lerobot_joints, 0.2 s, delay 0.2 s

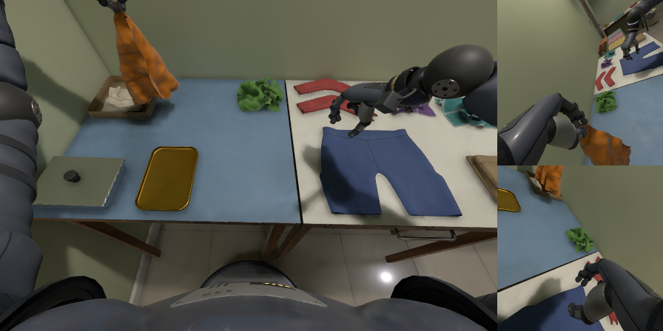R joints 79 72 -74 124 76 -62 24, 479 -240 143, 0 0 -100, 87 50 0, 40, tips 15 19 124, 23 74 125, 6 74 125, -10 40 66, -21 39 59. L joints 82 30 -17 56 78 -104 -44, 643 282 338, 11 -21 -97, -43 87 -24, 0, tips 16 -42 122, 23 -55 124, 6 -54 124, -10 -43 56, -22 -42 51. Torso joints 617. Base. Head 0 57. Camera 120 0 515, 54 0 -84, 0 -100 0
{"right_j1.pos": 79.3, "right_j2.pos": 72.2, "right_j3.pos": -73.9, "right_j4.pos": 123.9, "right_j5.pos": 76.4, "right_j6.pos": -62.4, "right_j7.pos": 24.1, "right_grip.pos": 42, "right_thumb_x.pos": 15.4, "right_thumb_y.pos": 19.3, "right_thumb_z.pos": 124.4, "right_index_x.pos": 23.4, "right_index_y.pos": 74.4, "right_index_z.pos": 125.3, "right_middle_x.pos": 6.1, "right_middle_y.pos": 74.3, "right_middle_z.pos": 124.8, "right_ring_x.pos": -9.6, "right_ring_y.pos": 40.1, "right_ring_z.pos": 65.8, "right_little_x.pos": -21.1, "right_little_y.pos": 39.0, "right_little_z.pos": 59.3, "left_j1.pos": 82.2, "left_j2.pos": 30.2, "left_j3.pos": -16.9, "left_j4.pos": 55.5, "left_j5.pos": 78.4, "left_j6.pos": -104.3, "left_j7.pos": -44.3, "left_grip.pos": 0, "left_thumb_x.pos": 16.0, "left_thumb_y.pos": -41.7, "left_thumb_z.pos": 122.3, "left_index_x.pos": 23.2, "left_index_y.pos": -55.3, "left_index_z.pos": 124.3, "left_middle_x.pos": 5.8, "left_middle_y.pos": -53.6, "left_middle_z.pos": 124.1, "left_ring_x.pos": -10.0, "left_ring_y.pos": -43.2, "left_ring_z.pos": 56.0, "left_little_x.pos": -21.9, "left_little_y.pos": -42.1, "left_little_z.pos": 50.8, "t1.pos": 617.5, "forward.pos": 0.0, "left.pos": 0.0, "turn_left.pos": 0.0, "pan.pos": -0.1, "tilt.pos": 57.3}

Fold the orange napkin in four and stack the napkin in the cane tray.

{"right_j1.pos": 79.6, "right_j2.pos": 75.6, "right_j3.pos": -73.0, "right_j4.pos": 123.8, "right_j5.pos": 80.6, "right_j6.pos": -61.8, "right_j7.pos": 18.8, "right_grip.pos": 42, "right_thumb_x.pos": 15.3, "right_thumb_y.pos": 19.5, "right_thumb_z.pos": 124.4, "right_index_x.pos": 23.4, "right_index_y.pos": 74.7, "right_index_z.pos": 125.2, "right_middle_x.pos": 6.1, "right_middle_y.pos": 74.3, "right_middle_z.pos": 124.8, "right_ring_x.pos": -9.7, "right_ring_y.pos": 40.1, "right_ring_z.pos": 65.9, "right_little_x.pos": -21.1, "right_little_y.pos": 39.1, "right_little_z.pos": 59.5, "left_j1.pos": 85.5, "left_j2.pos": 28.6, "left_j3.pos": -27.5, "left_j4.pos": 54.4, "left_j5.pos": 87.3, "left_j6.pos": -107.2, "left_j7.pos": -49.7, "left_grip.pos": 0, "left_thumb_x.pos": 16.0, "left_thumb_y.pos": -43.9, "left_thumb_z.pos": 121.8, "left_index_x.pos": 22.5, "left_index_y.pos": -53.9, "left_index_z.pos": 124.2, "left_middle_x.pos": 5.8, "left_middle_y.pos": -52.6, "left_middle_z.pos": 123.6, "left_ring_x.pos": -10.3, "left_ring_y.pos": -42.7, "left_ring_z.pos": 55.6, "left_little_x.pos": -21.2, "left_little_y.pos": -41.3, "left_little_z.pos": 51.5, "t1.pos": 617.2, "forward.pos": -0.2, "left.pos": 0.0, "turn_left.pos": 0.0, "pan.pos": -0.1, "tilt.pos": 57.2}
